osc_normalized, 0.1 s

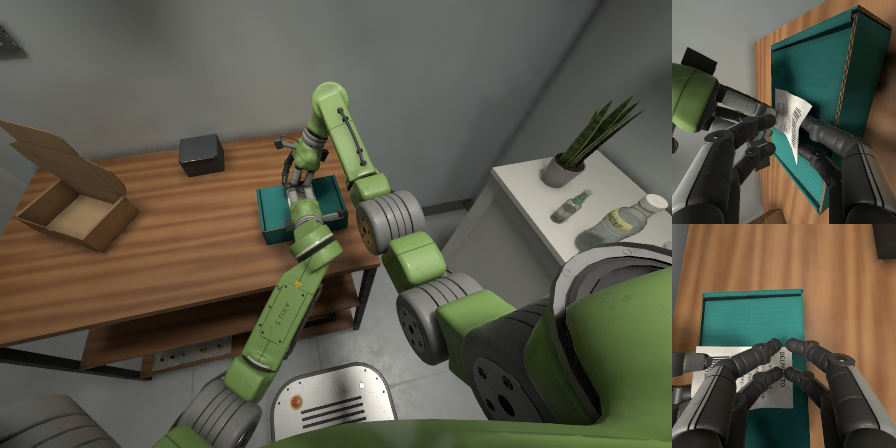R 632 -3 896, -4 47 -88, 100 5 -2, 4, tips 19 -10 147, 18 10 146, -18 7 145, -18 -9 146. L 545 -22 914, 85 3 -52, -52 -2 -85, 25, tips 18 24 147, 18 -17 146, -18 -17 146, -18 22 147. Base. Head -12 56. Camera 100 -15 1469, 54 -12 -83, -21 -98 0

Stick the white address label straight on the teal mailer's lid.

[0.000, 0.000, 0.000, 0.000, 0.000, 0.000, 0.94, 0.000, 0.000, 0.000, 0.000, 0.000, 0.000, 0.000, 0.000, 0.000, 0.000, 0.000, 0.000, -0.032, -0.004, 0.000, 0.000, 0.000, 0.000, 0.62, 0.000, 0.000, 0.000, 0.000, 0.000, 0.000, 0.000, 0.000, 0.000, 0.000, 0.000, 0.000, 0.000, 0.000, 0.000, 0.000, 0.000]
